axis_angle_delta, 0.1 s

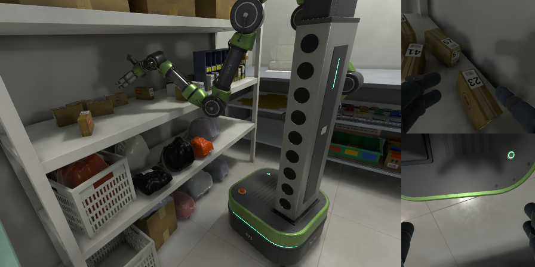R 32 -219 446, 0 0 -100, 100 0 0, 126, tips 0 -75 146, 12 74 147, -12 74 147. L 588 589 949, 44 76 -48, 89 -43 14, 64, tips 0 41 146, 12 -40 147, -12 -39 147. Base. Camera -499 903 1114, 73 -54 -41, -61 -79 -6

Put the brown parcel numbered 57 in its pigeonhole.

right position: 0.0 0.0 0.0
left position: 2.0 5.9 -0.7; rotation: -0.32 0.00 0.95 14.5; gripper: 6.4; thumb: 0.0 -0.1 -0.1; index: 0.0 0.0 0.0; middle: 0.0 0.0 0.0
base: 0.0 0.0 0.0
